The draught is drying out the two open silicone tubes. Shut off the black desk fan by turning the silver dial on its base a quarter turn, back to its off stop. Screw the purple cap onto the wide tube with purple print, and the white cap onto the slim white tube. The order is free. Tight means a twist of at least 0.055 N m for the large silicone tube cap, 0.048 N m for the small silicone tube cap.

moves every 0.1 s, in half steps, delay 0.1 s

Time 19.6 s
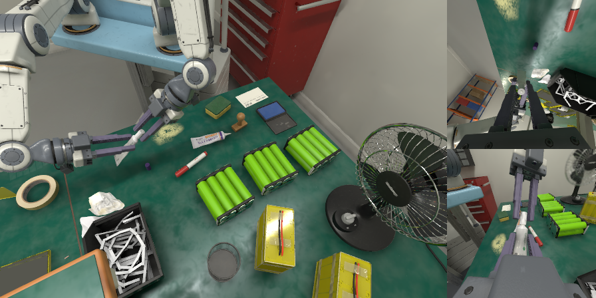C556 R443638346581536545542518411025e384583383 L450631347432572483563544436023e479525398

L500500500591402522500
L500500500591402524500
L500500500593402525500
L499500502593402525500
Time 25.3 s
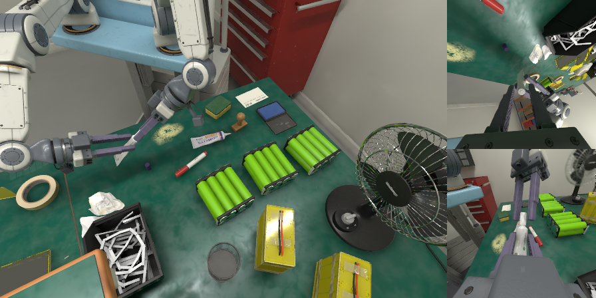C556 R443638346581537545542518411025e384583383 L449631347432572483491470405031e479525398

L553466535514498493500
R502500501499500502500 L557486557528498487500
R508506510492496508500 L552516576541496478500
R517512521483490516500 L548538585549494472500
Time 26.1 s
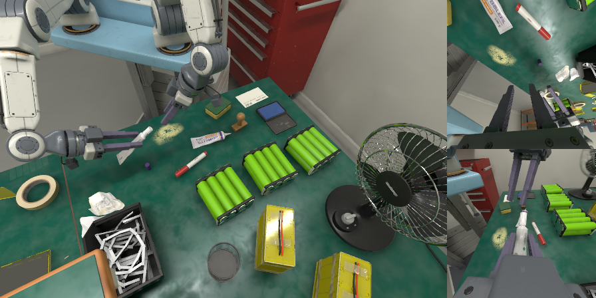C556 R448641352572552546547512413026e390573386 L466633367450586509494507400035e480522404

R509546581463462531500 L563544568534490451500
R500550585463458530500 L566540563530490450504
R491556589462454527500 L569538553525490447500
R483560589462450527500 L571536544519490445505
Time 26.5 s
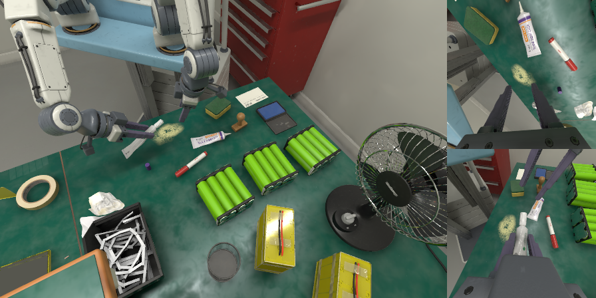C556 R450649365550574545563504423026e399559394 L476641379474593526506528404043e478522402

R475564585463448523500 L574532534511492445500
R473568578468448520500 L573530521504494445504
R475570562476456514500 L568528510495496447500
R480572544481468509500 L561528497490496452504
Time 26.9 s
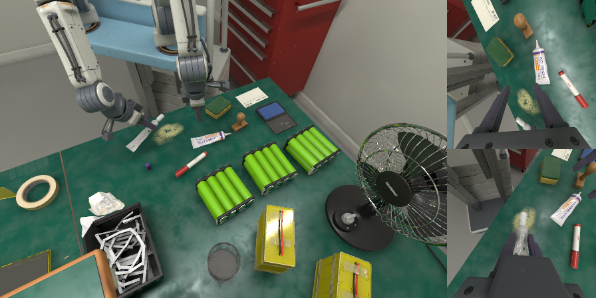C556 R447660380525589538583500445026e407551402 L489647386503594533521532407052e477523399

R487566526488482505500 L551528489484498459500
R494558513 L539530479479500463500
R497546505 L526534474476502473500
R499534502500498500515 L513536473476502481500
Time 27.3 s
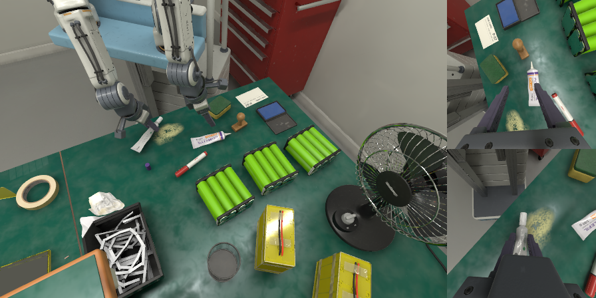C556 R444672386516593533591499458026e412554402 L499653385527593526529518406056e475526395

R500520500 L502540478478502490500
R500508500500500500500 L494542484483500495500
R500502500 L492542492487500501500
L495538497
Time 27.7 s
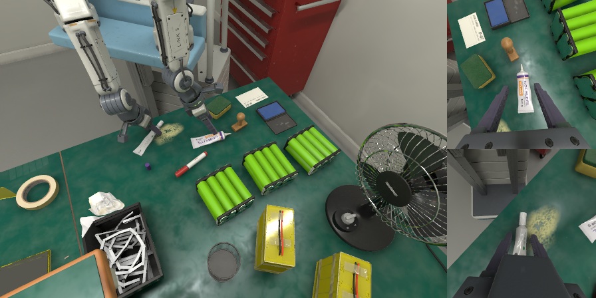C556 R444676386516593533591499459041e413557401 L500660380535593513529503404056e474529390

L498526499
R498496499 L500512500498500501500
R496474491
R493448481500498500500
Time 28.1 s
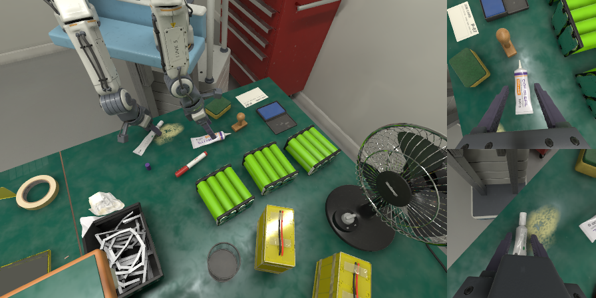C556 R444676386516593533591499458041e413557401 L499665380534593511529500404056e475533386

R495424464494490498500
R499414450488480499497
R504424424478462498500
R506442400471448501497
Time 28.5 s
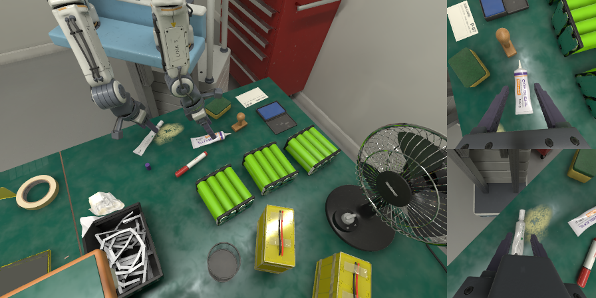C556 R443665381515594531593498463038e410551403 L499665380534593510529500404056e475533386

R509464382465438501500
R510480376462436504497
R510498385464440505500
R508514399469448506500
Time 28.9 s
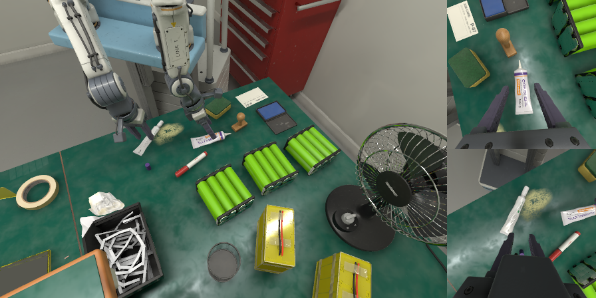C556 R444658362506598516600494497032e411551403 L499665380534593510529500404056e475533386

R505530427478462506500
R504538453484476504500
R502530478
hold
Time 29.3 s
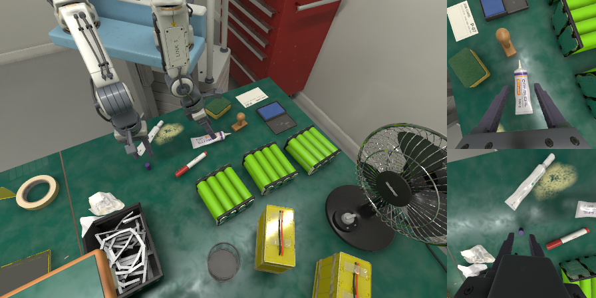C556 R445661348500600502597499523032e413559400 L499665380534593510529500404056e475533386

R501506498
hold
hold
R502522501 L505516503
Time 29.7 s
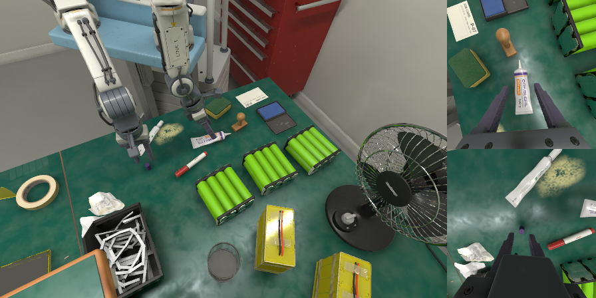C556 R446663347500600501597500525032e414560400 L499665380534593510529500404056e475533386

R502542501498500501497 L511532505
R502554501 L515544506
R499550502498500499495 L517544507500500500497
R500540500500500500495 L515538506
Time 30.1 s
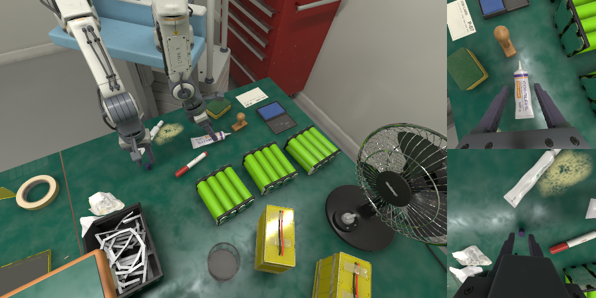C556 R446669347500600500597500525029e415564399 L501669381534593510529500404056e477537382

R500532500 L514534504500500500497
L510528503
R499508502500500500495 L508522502500500500495
hold
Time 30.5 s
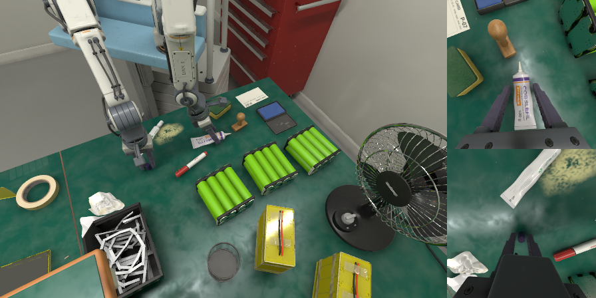C556 R446675347500600500597500524024e416568397 L503675382534593510529500404050e481542378

R500500500500500500495 L502504501500500500495
hold
R500500500500500500495 L500500500500500500495
hold
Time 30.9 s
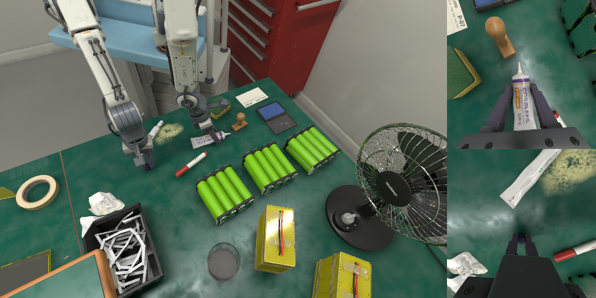C556 R446675347500600500597500524014e416568397 L504677382534593510529500404040e481544377

R499496502 L500498500500500500495
R500476500 L500482500
R496452501500502500500 L500462500501498498500
R476434512509512498500 L503444503499490496500
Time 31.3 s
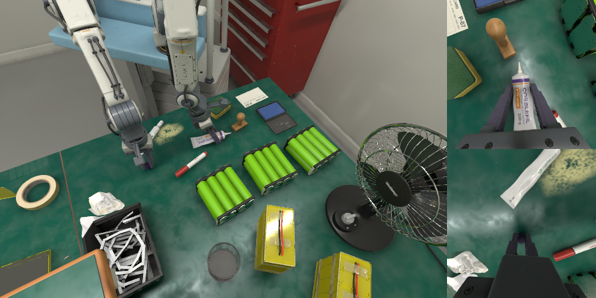C556 R446673347500600500597500524014e416567398 L504675382534593511529500404039e481543377

R449430528520524495500 L505436505498480493500
R419446547533538492500 L500438515498462491500
R403464563540550488500 L492448523496444491500
R401478575545558485500 L480460530496428491500
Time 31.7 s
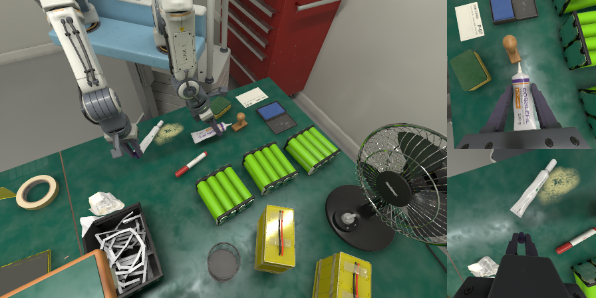C556 R436663352504599512600495509014e409558399 L504665383536592514543497410039e479535385

R409482579546562483500 L467470533496418493500
R421480578546564481500 L453478535497412495500
R434478576545564479500 L442484532499410496500
R446474571544562476500 L430488529501410498500
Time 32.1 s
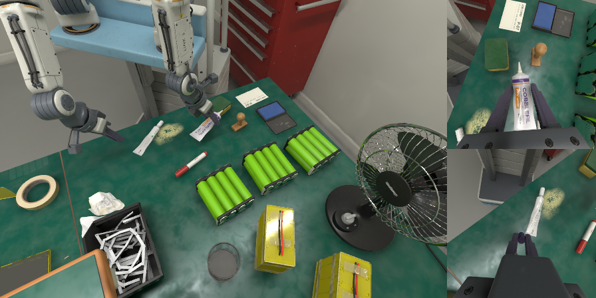C556 R421659366523592533594487469014e395551397 L498660389530591529580492441039e476531388

R456470565542562476500 L421490525502410499500
R466466557538562475500 L412492518504410501500
R473464549535562476500 L404492512506412502500
R477462539533562476500 L398492504508412502500
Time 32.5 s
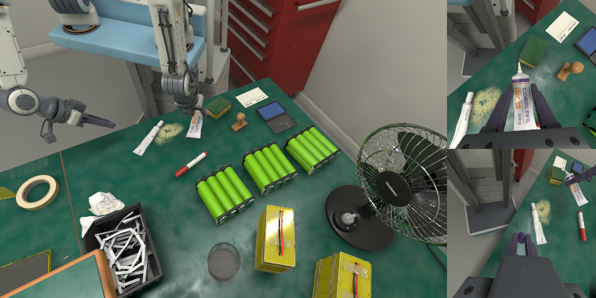C556 R414654377550577539573487433014e381547397 L485658393512590541599492490039e474530388

R482460530531562475500 L392490494509410504500
R484458523530562473500 L388488487511410505500
R486458515528560474500 L382486477513410507500
R486458507526560474500 L380482468516412508500
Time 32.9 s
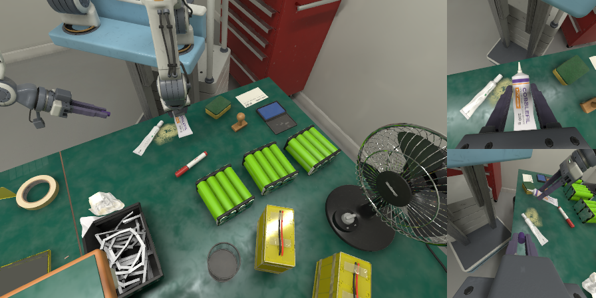C556 R410647382574561529541493409014e369545399 L466656392487588546591492541039e471531387

R487460501525560476500 L378480459518414511500
R485464494523560475500 L380476452517416513500
R484466490521558477500 L384472446519420515500
R487472486518554480500 L396470446517428515500
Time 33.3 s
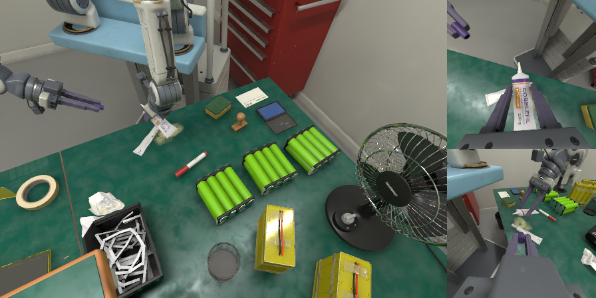C556 R408640382589546507506503400014e359543402 L445653385459582541559490580039e469532386

R491478485515548483500 L410472449517440515500
R502490486512538487500 L430476461513456512500
R509498488509526490500 L447482474510470509500
R510502492505514495500 L469488485505482503500
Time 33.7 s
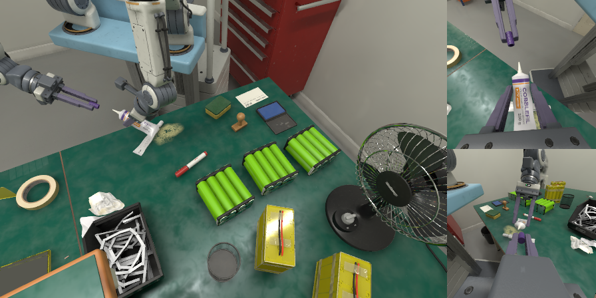C556 R407637379592537485479513403014e354542405 L430648377441574531531485594039e467533385

hold
R502500499
hold
L500500500
R502500501
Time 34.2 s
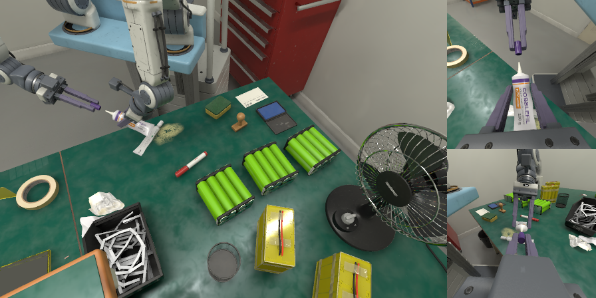C556 R408637379592536482475515404014e354542404 L427647375438573529525484595039e465532385

R506504500
R513508497501500498500
R519510497
R520510495
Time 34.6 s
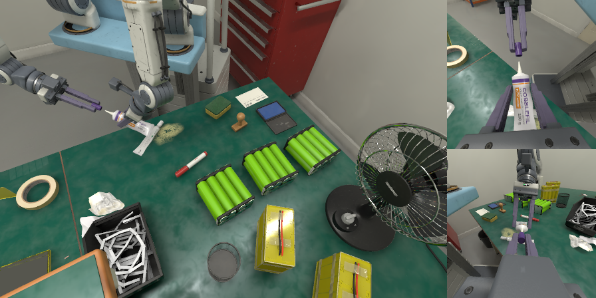C556 R409638379592536482475515404014e355543403 L427647375438573529525484595039e465532385

R520508495
R520508495
R519508497
R519508497
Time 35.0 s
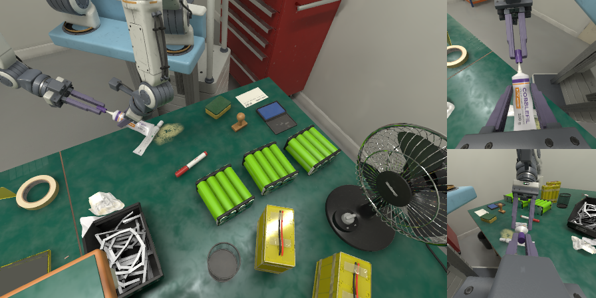C556 R413640378592535482475515404014e357545401 L427647375439573529525484595039e465532385

R519506497
R518506496
R513504497
R509504498506502500500
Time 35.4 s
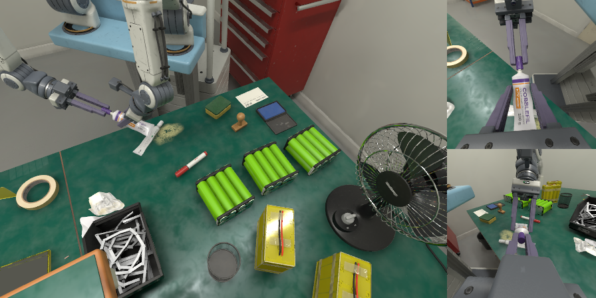C556 R416641377592535482475515404014e360546400 L427647375438573529525484595039e465532385

R506502500539516492500
R504502501579530484500
R504500501607540479500 L498498501499500502500
R504500501618544477500
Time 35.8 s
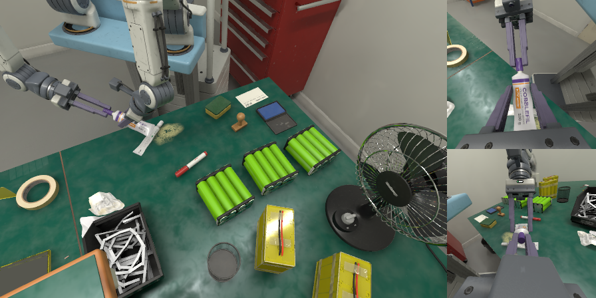C556 R417641377592535481469534411014e361546399 L427647375439574529525484595039e466532385

R504500501620546476500
R504500501622546477500
R504500501623546475500
R504500501623546475500
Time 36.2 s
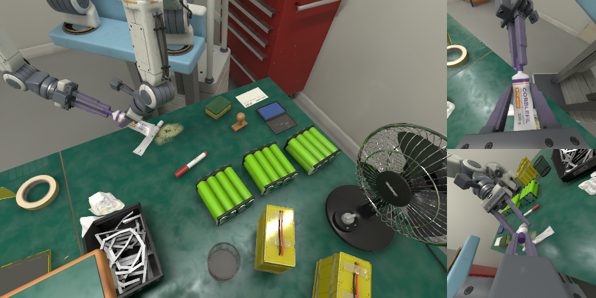C556 R417641377592535481460585466014e361546399 L427647375439574529525484595039e466532385

R504500501623546475500
R504500501622546477500
R504500501622546477500
R504500499620546476500
